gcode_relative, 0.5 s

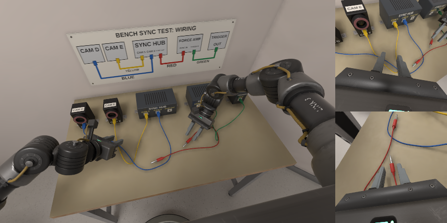R 498 -209 42, -39 53 -76, 81 59 -1, 33. L 481 123 148, 58 -41 -71, -58 -82 0, 32. Base. Camera 125 -15 726, 62 -13 -78, -20 -98 0

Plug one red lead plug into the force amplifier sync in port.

T1 G91 G1 X-2.8 Y2.5 Z-21.2 A0.0 B-0.4 C0.6 S32.7
